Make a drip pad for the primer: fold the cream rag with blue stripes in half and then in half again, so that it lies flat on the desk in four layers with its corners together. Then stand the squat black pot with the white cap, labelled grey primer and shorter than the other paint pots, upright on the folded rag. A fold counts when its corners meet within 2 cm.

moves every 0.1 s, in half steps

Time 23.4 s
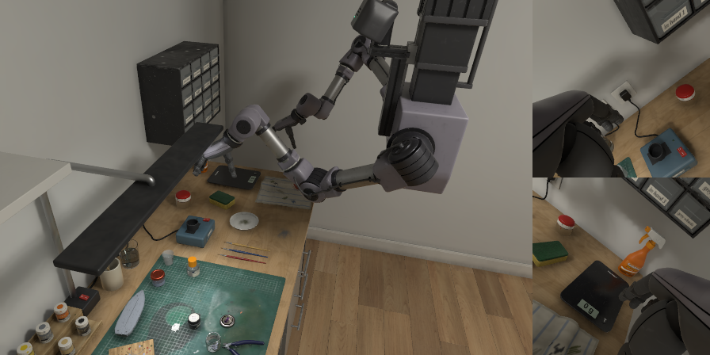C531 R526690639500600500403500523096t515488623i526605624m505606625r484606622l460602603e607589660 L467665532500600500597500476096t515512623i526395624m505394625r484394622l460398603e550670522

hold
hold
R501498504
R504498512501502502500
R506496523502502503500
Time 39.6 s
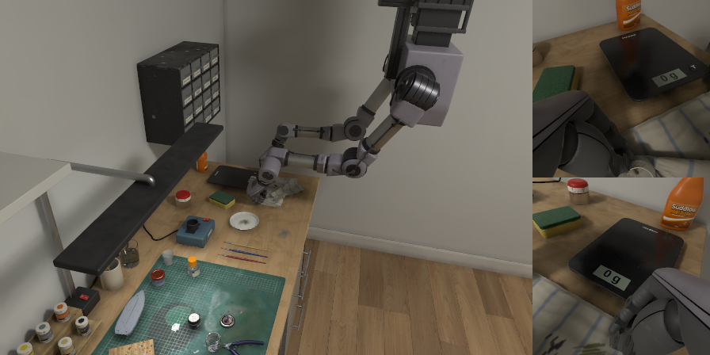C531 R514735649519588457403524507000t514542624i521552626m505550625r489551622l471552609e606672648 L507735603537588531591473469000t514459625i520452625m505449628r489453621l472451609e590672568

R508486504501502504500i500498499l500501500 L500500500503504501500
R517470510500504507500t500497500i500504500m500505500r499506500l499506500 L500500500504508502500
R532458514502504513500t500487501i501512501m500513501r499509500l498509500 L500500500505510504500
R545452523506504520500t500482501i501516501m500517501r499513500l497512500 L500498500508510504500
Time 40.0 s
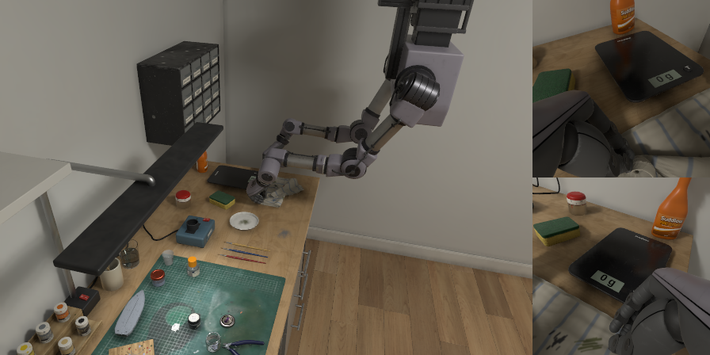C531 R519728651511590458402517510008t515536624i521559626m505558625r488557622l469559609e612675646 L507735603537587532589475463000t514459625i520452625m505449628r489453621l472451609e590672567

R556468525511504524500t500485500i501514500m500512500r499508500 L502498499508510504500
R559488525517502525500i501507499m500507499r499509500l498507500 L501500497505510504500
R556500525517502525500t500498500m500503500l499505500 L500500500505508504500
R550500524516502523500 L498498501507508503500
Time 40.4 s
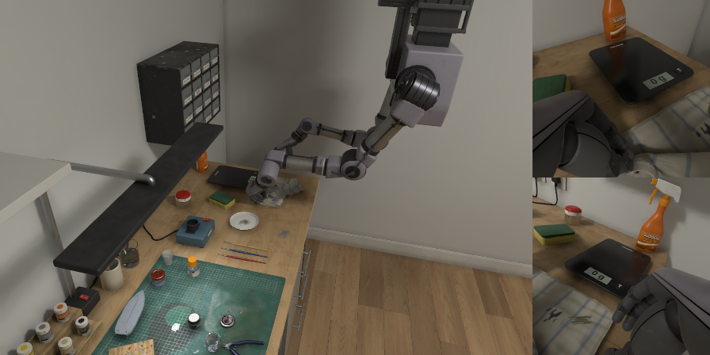C531 R530725657494595469401498513029t514525624i522569625m505568625r487568622l468568609e631680642 L507734603537587533587480456000t514459625i520452625m505449628r489453621l472451609e589672565

R541500518513502515500i500499500 L500498500507510503500
R527500511510500510500 L499498498507510503500
R511500505505500507500
R504500502 L500500500t503484494
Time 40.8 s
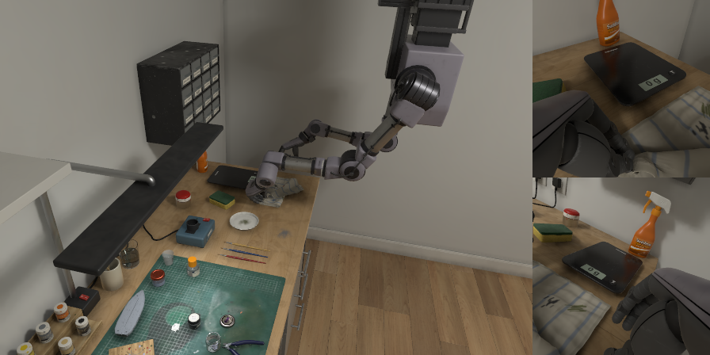C531 R534725659486596474401490514029t514525625i522568625m505569626r487568622l467569609e640681640 L507734603538586534585482451000t514459625i520452625m505449628r489453621l472451609e587672563

hold
hold
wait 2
R500502500
hold
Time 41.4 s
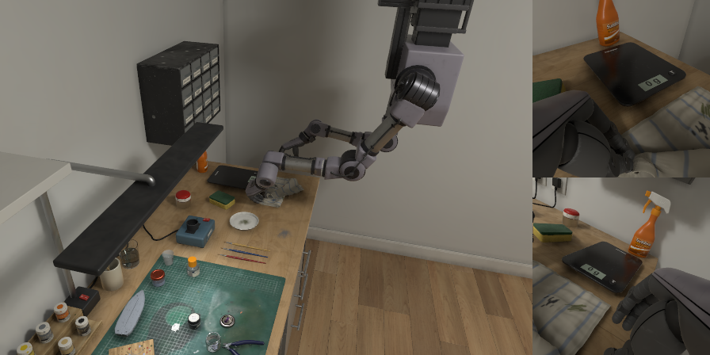C531 R534725659487596474401490514029t514525625i522568625m505569626r487568622l467569609e640681640 L507734603538586534585482451000t514459625i520452625m505449628r489453621l472451609e588672563

R499502498
hold
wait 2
B500501500
L499500503
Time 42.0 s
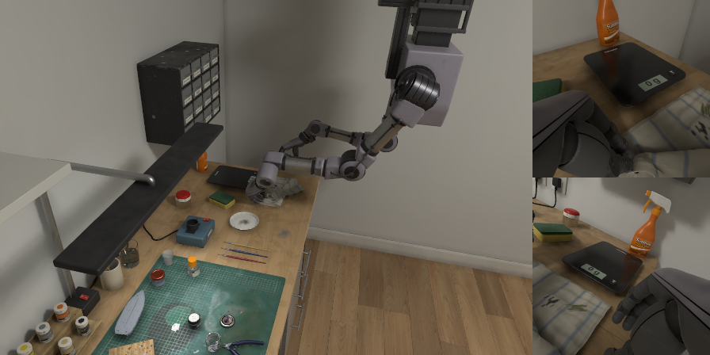C531 R534725659487596474401490514029t514525625i522568625m505569626r487568622l467569609e640681640 L507734603538586534585482451000t514459625i520452625m505449628r489453621l472451609e588672563

L498500504 B499503499
L498500508 B498504499
L498500508 B497506498
L495500511 B497507498
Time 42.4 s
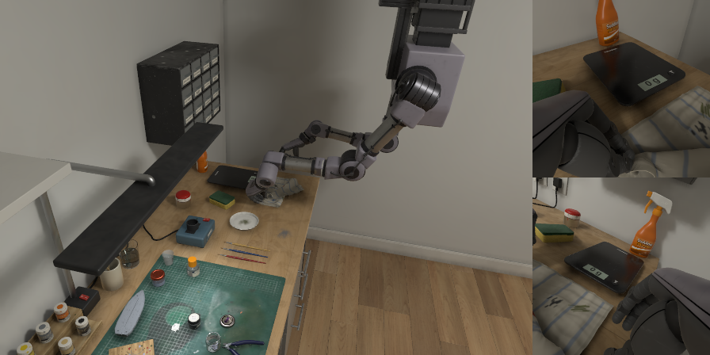C531 R535725657487596474401490514029t514525625i522568625m505569626r487568622l467569609e640681638 L508734603538586534585482450000t514459625i520452625m505449628r489453621l472451609e587672562

L495500513 B496508498
L493500515500498500500 B496509498
L494500516 B495510497
L494500519500498500500 B495512497
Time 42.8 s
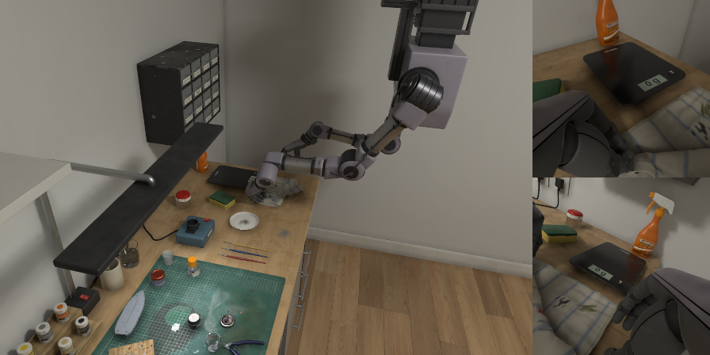C531 R536725654486596475402490515029t514525625i522568625m505569626r487568622l467569609e642681634 L507734603538586534585482450000t514459625i520452625m505449628r489453621l472451609e586670561

L492500520 B494513497
L493500522 B494514497
L492500520498498501500 B493514496
L493500525 B493514496
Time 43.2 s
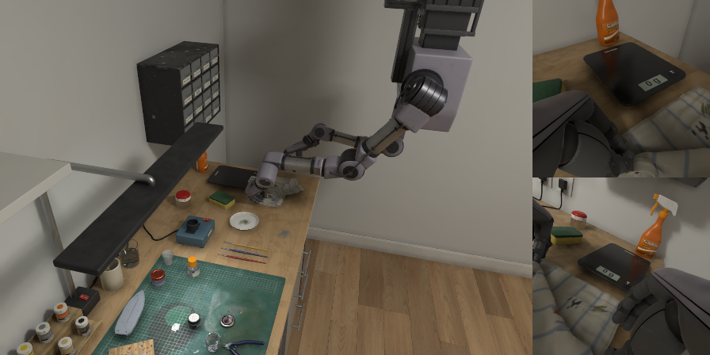C531 R538725649486596475402490515029t514525625i522568625m505569626r487568622l467569609e643681628 L507734603538586534585482451000t514459625i520452625m505449628r489453621l472451609e586669558

L493500525501498502500 B493515496
L490500524 B493515496
L490500524500498500500 B493516496
L493500525 B493515496
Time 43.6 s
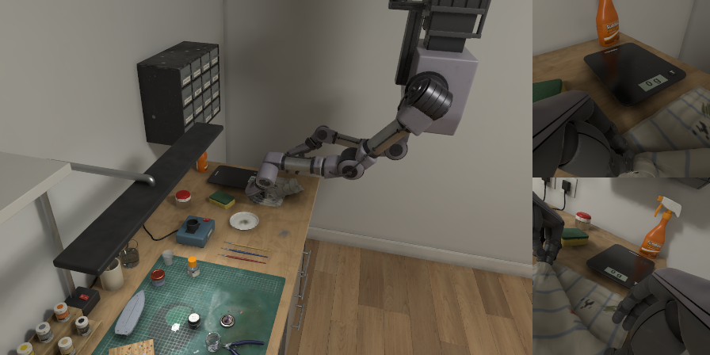C531 R540726643486596475402490517029t514525625i522568625m505569626r487568622l467569609e646681621 L507734602538586534585483450000t514459625i520452625m505449628r489453621l472451609e584666555

L491500526500498500500 B493515496
L491500526500498500500 B493516496
L492500523500498500500 B493515496
L492500523500498500500 B493515497
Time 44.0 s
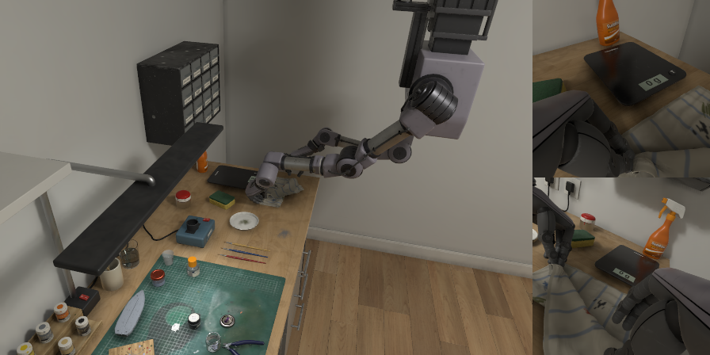C531 R543726638486596475402490518029t514525625i522568625m505569626r487568622l467569609e647681614 L507734602538586534585482451000t514459625i520452625m505449628r489453621l472451609e582663552

L491498526 B493514497
L493500522500498500500 B494513497
L492498520 B495512496
L494500519500498500500 B495512497
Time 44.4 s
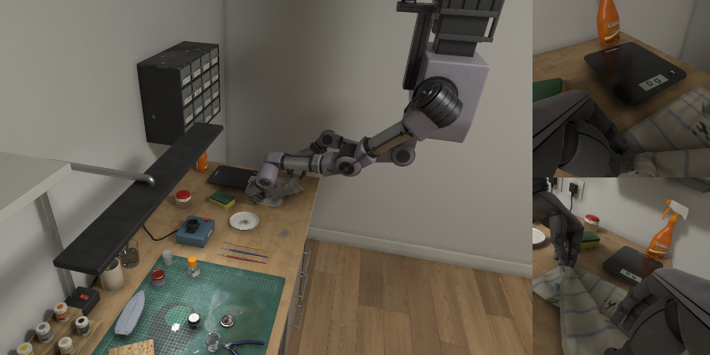C531 R544726633485596475402490519029t514525625i522568625m505569626r487568622l467569609e649681608 L507734603538586534585482451000t514459625i520452625m505449628r489453621l472451609e580659549

L493500517 B495511497
L495500513 B495510498
L496498515 B496508498
L495500511 B497507498
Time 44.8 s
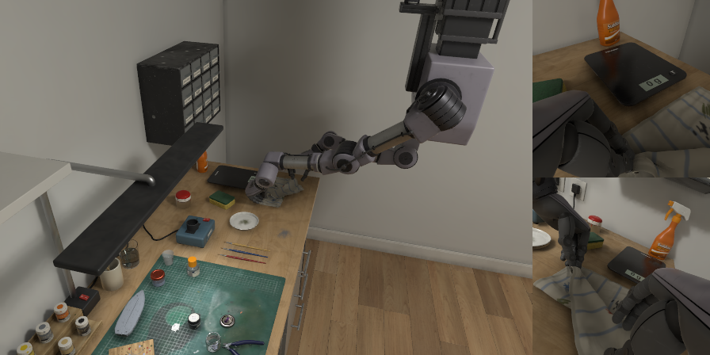C531 R546726629485596475402490519029t514525625i522568625m505569626r487568622l467569609e650681604 L507734602538586534585482451000t514459625i520452625m505449628r489453621l472451609e578656547

L497500509500498500500 B497506498
L496500508 B498505499
L501502504
B499501499
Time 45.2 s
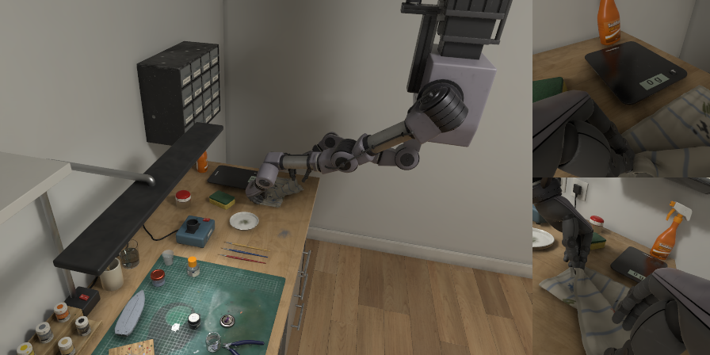C531 R546726627485596475402490520029t514525625i522568625m505569626r487568622l467569609e651681602 L507734602538586534585482451000t514459625i520452625m505449628r489453621l472451609e576654546

hold
hold
hold
hold
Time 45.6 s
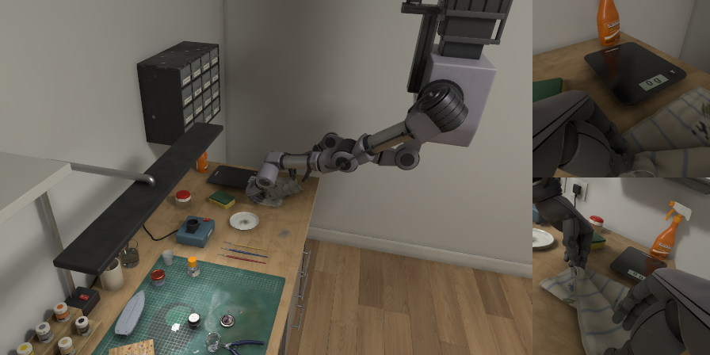C531 R547725627485596475403490520029t514525625i522568625m505569626r487568622l467569609e651681602 L507734602538586534585482451000t514459625i520452625m505449628r489453621l472451609e577654546

hold
R500502500
R498510501500502500500
R497520502500506500500
R497530502500508500500
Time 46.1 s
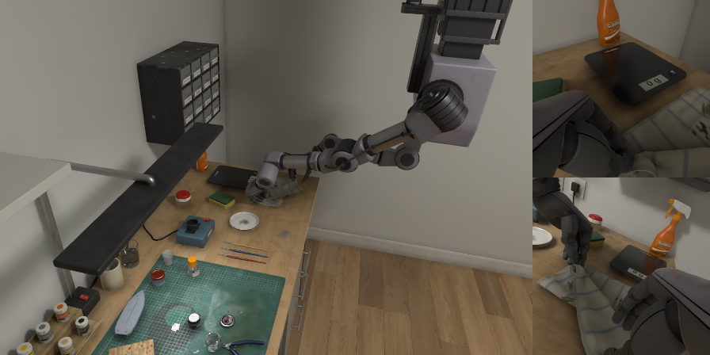C531 R546728627485596476403490522029t514525625i522568625m505569626r487568622l467569609e651681602 L507734602538586534585482451000t514459625i520452625m505449628r489453621l472451609e577654546

R497536502500508500500
R497538502500506500500
R497536502500504500500
R497528499
